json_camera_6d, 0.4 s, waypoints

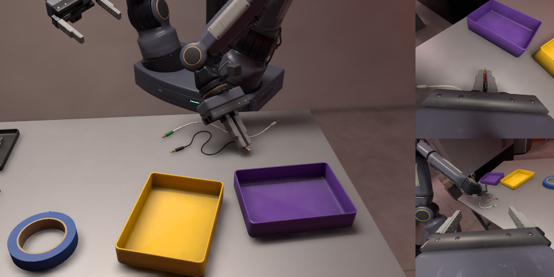R -264 -273 999, 76 61 -20, -62 61 -50, 110. L 81 8 943, 48 88 -8, -76 36 -54, 6. Camera 571, 1 -82 -57
{"right": {"position": [-0.264, -0.273, 0.999], "rotation": [0.185, -0.502, -0.845, -0.617, 0.610, -0.498], "gripper": 0.110}, "left": {"position": [0.081, 0.008, 0.943], "rotation": [0.447, -0.321, -0.835, -0.757, 0.362, -0.544], "gripper": 0.006}}

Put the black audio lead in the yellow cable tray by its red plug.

{"right": {"position": [-0.263, -0.274, 0.999], "rotation": [0.186, -0.504, -0.844, -0.617, 0.609, -0.499], "gripper": 0.110}, "left": {"position": [0.015, -0.101, 0.845], "rotation": [0.269, -0.297, -0.916, -0.916, 0.215, -0.339], "gripper": 0.000}}
